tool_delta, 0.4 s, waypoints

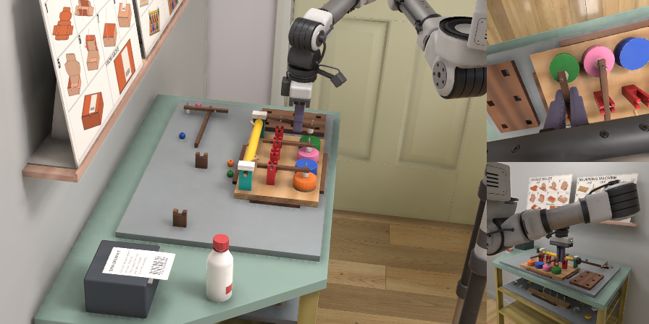R 165 862 1673, 0 100 1, -13 1 -99, 9. Base. Camera 953, 2 50 87, 100 -4 0

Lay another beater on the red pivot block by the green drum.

R500501502500517499497
